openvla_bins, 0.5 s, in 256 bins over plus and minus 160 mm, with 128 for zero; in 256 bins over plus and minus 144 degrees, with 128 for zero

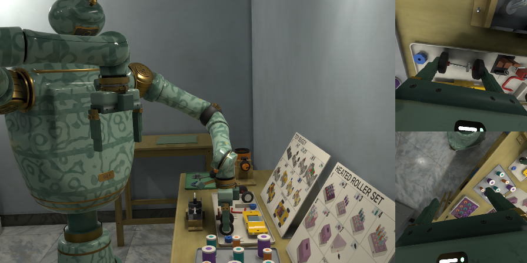R -186 24 959, 3 98 18, 63 -16 76, 110. L 97 299 1350, 5 98 17, 10 -18 98, 91. Base. Camera 569, -4 -98 -17

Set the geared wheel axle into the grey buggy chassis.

128 128 128 128 128 128 255 125 98 126 128 129 128 202 128 128 128
